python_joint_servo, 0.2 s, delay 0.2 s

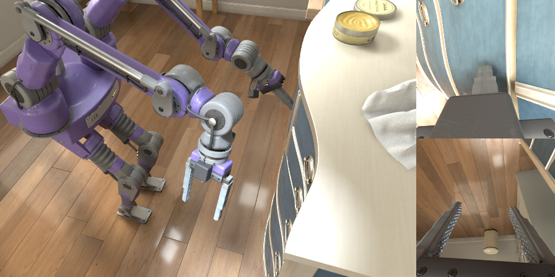R joints 12 35 95 -20 84 97, 540 -389 246, -11 -36 -93, 96 -29 -1, 78. L joints -9 39 118 -13 37 96, 699 78 168, 70 0 -71, 70 -18 69, 0. Torso joints 247. Camera 685 -707 881, -23 61 -76, 95 30 -5
right.servo_j([0.210, 0.618, 1.663, -0.350, 1.458, 1.701])
right.gripper.move(0.078)
left.servo_j([-0.166, 0.679, 2.063, -0.223, 0.644, 1.671])
left.gripper.move(0.000)
torso.move(0.247)

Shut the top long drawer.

right.servo_j([0.210, 0.615, 1.665, -0.350, 1.458, 1.701])
left.servo_j([-0.181, 0.560, 2.149, -0.257, 0.626, 1.710])
left.gripper.move(0.031)
